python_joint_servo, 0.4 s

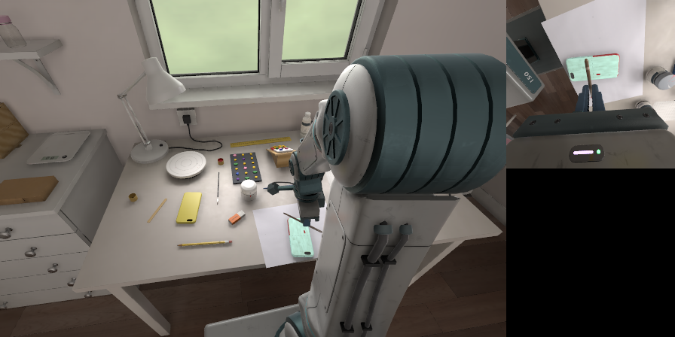R joints -10 5 -23 138 -10 38 97, 357 -97 855, -3 -14 -99, 98 -21 0, 6. Torso joints 403. Base. Head -11 42. Camera 5 134 1421, 72 -14 -67, -20 -98 0
arm.servo_j([-0.180, 0.082, -0.407, 2.404, -0.178, 0.672, 1.696])
arm.gripper.move(0.006)
torso.move(0.403)
base.move(0.000, 0.000, 0.000)
head.move(-0.197, 0.740)

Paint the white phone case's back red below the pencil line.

arm.servo_j([-0.457, 0.371, -0.428, 2.220, -0.385, 0.761, 2.186])
arm.gripper.move(0.007)
